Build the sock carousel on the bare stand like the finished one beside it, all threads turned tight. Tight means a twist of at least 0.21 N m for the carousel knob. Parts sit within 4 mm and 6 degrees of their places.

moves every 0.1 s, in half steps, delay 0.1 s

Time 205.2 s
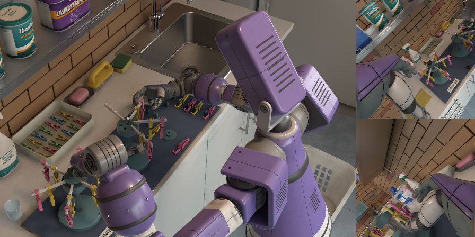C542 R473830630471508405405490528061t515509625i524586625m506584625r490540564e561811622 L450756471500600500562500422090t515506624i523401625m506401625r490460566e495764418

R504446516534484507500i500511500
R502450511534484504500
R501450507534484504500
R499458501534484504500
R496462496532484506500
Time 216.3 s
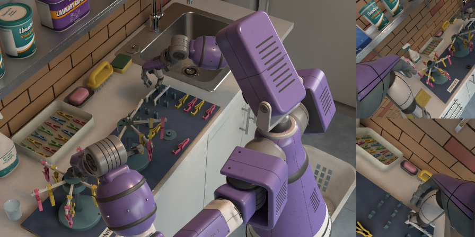C542 R479831658500600500412501547016t515532624i523562625m507562625r490540566e575791636 L450756471500600500562500422090t515506624i523401625m506401625r490460566e495764418

R524560582500506500500t500495501r500500501
R521556570500506500500t499491503
R512552543
R504540516
R500524500
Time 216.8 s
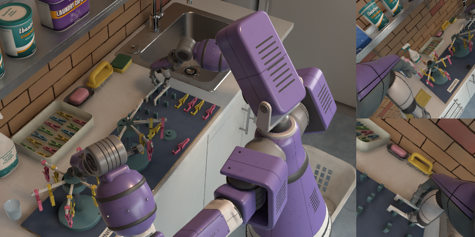C542 R484845675500600499414500551018t515531624i524563625m506563625r490540566e575794635 L450756471500600500562500422090t515506624i523401625m506401625r490460566e495764418

hold
hold
hold
R500520500e497500500
R499540501
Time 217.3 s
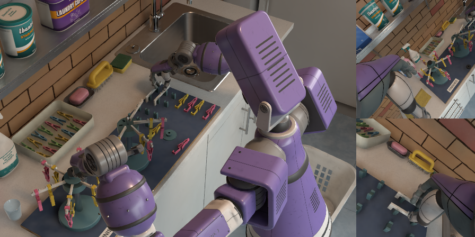C542 R484848675500600500414500551018t515530624i524563625m507563625r490540566e574795635 L450756471500600500562500422090t515506624i523401625m506401625r490460566e495764418

R497544500
R499536499
R500520500
hold
hold
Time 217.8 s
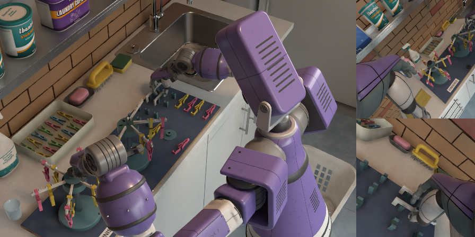C542 R484857675500600500414500551018t515530624i524563625m507563625r490540566e573798633 L450756471500600500562500422090t515506624i523401625m506401625r490460566e495764418

hold
hold
hold
Ri500501500
Rt500505500i500496500m500496500
hold
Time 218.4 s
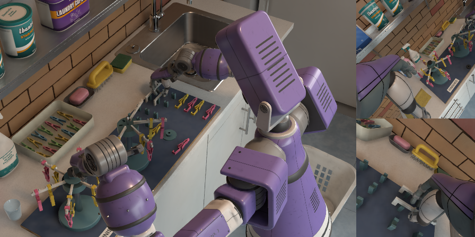C542 R484856675500600500414500551018t515531624i524563625m507563625r490540566e573798633 L450756471500600500562500422090t515506624i523401625m506401625r490460566e495764418

Rm500496500
Rt500504500i500496500m500496500
Rt500504500i500496500m500496500
Rt500504500i500496500m500495500
Rt500499500i500496500m500495500
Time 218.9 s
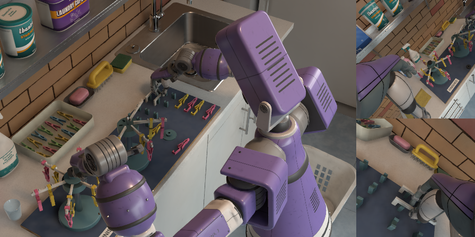C542 R484856675500600500414500551005t515536625i524557625m507556625r490540566e573798633 L450756471500600500562500422090t515506624i523401625m506401625r490460566e495764418

Ri500496500m500498500
Rt500503499i499500500
Rt500509498i499500499m500499499r500500499
Rt501514496i499498498m499497498r500500497
Rt501513496i499495498m499495497
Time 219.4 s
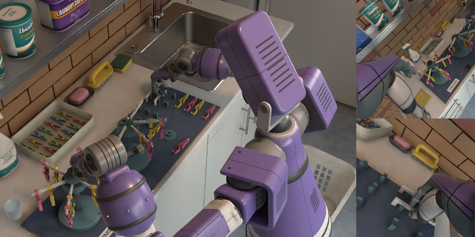C542 R484856675500600500414500551003t515537624i523555625m507555625r490540566e573798633 L450756471500600500562500422090t515506624i523401625m506401625r490460566e495764418

R500490500m499494497r500500497
R500476500r500500497
R499462501
R499456499r500500497
R499458499
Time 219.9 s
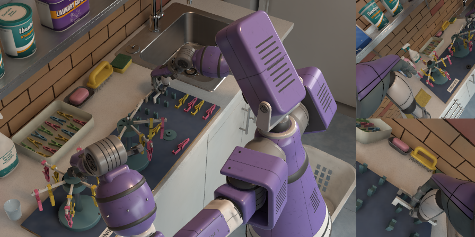C542 R484851675500600500414500551002t515538624i523555625m506555625r490540561e574795635 L450756471500600500562500422090t515506624i523401625m506401625r490460566e495764418

R500468500r500501497
R500482500
hold
R500498500r500501498
hold
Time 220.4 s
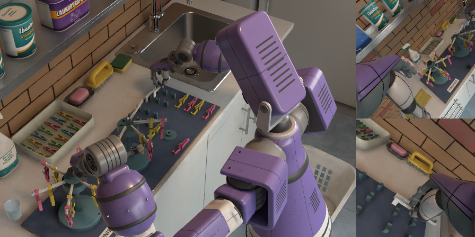C542 R484845675500600500414500551002t515538624i523555625m506555625r490541558e575794635 L450756471500600500562500422090t515506624i523401625m506401625r490460566e495764418

hold
R491492490503494497500
R478478474504486496500
R465462456506476492500
R456452443507470490500
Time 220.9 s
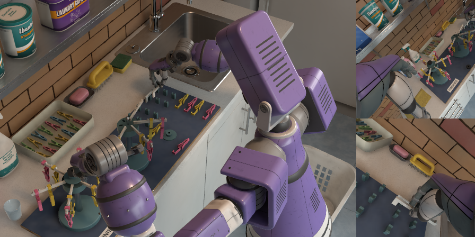C542 R481842671502600502411501545002t515538624i523555625m506555625r490542556e572792635 L450756471500600500562500422090t515506624i523401625m506401625r490460566e495764418

R450448437509466489500
R449448436509466489500
R447446434509464489500
R447446434508464488500e443466485
R453450434506466489500
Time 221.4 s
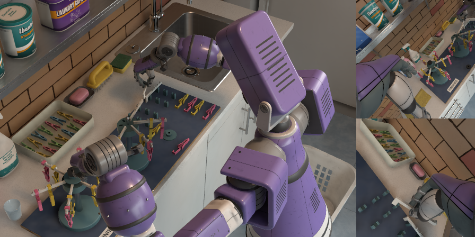C542 R469829655510599512402508516002t515538624i523555625m506555625r490542556e559786632 L450756471500600500562500422090t515506624i523401625m506401625r490460566e495764418

R455450430507466490500
R458454427509466489500
R461458425509466489500
R464462422509466489500
R467462417509464489500
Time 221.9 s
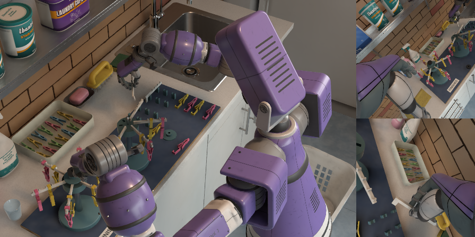C542 R458816637514596523403518486002t515538624i523555625m506555625r490542556e545779625 L450756471500600500562500422090t515506624i523401625m506401625r490460566e495765418

R471466415506466489500
R474470413506466489500t500511496r500501500
R475472411509466489500
R478474411509466489500e458470457
R478480411507466490500
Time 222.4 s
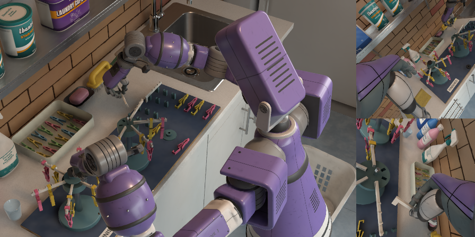C542 R450808615514593535414529459002t515538624i523555625m506555625r490543556e533773615 L450756471500600500562500422090t515506624i523401625m506401625r490460566e495765418

R479488421507470490500
R485508446505480493500
R494522473
R499526496500498500500
hold
